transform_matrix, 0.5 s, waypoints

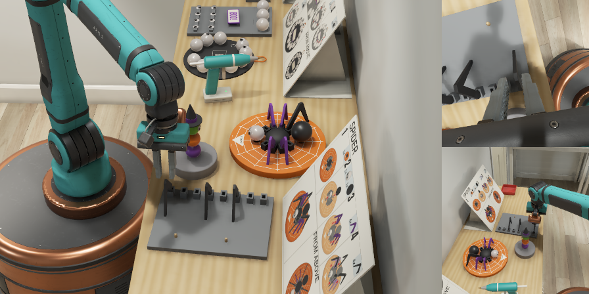R 443 -383 916, 1 -17 -99, -100 -3 -1, 20. Camera 798 -1572 2042, -14 75 -65, 99 16 -3
matrix: 0.028 -1.000 0.011 0.443 -0.985 -0.029 -0.171 -0.383 0.171 -0.006 -0.985 0.916; gripper: 0.020

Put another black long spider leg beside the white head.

matrix: 0.027 -1.000 0.011 0.443 -0.985 -0.029 -0.171 -0.387 0.172 -0.006 -0.985 0.882
